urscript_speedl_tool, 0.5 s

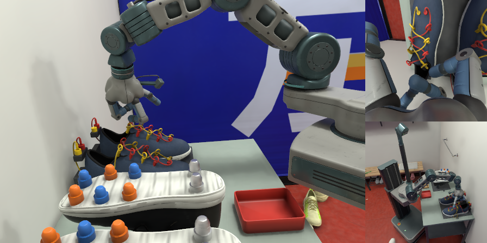R -186 283 794, -11 95 28, -68 13 -72, 83, tips 0 -125 137, 21 0 125, 0 -23 99, -21 0 125. Base. Camera 433, -2 34 94, 100 7 0

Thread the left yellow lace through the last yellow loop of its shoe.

speedl(in_tool([-0.001, 0.004, 0.013, 0.11, 0.07, 0.05]), a=5)
rq_move(124)
set_thumb([0.000, 0.000, 0.000])
set_index([0.000, 0.000, 0.000])
set_middle([0.000, 0.000, 0.000])
set_ring([0.000, 0.000, 0.000])
set_base([0.000, 0.000, 0.000])
